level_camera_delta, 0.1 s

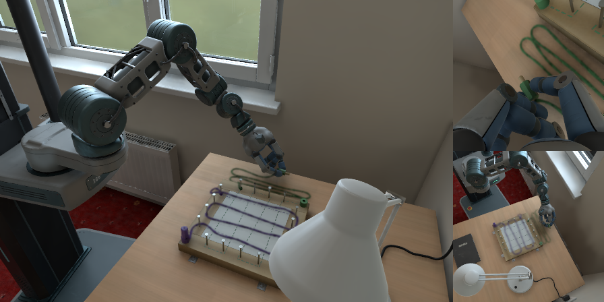R 169 621 787, 62 71 -32, -62 70 34, 0, tips 0 21 128, 16 0 157, 0 -19 96, -15 0 156. Base. Camera 665, 0 57 82, 100 0 0

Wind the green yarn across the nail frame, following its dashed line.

R476472497501506502500t500507492i487501493m500495500r514500493 B500500500
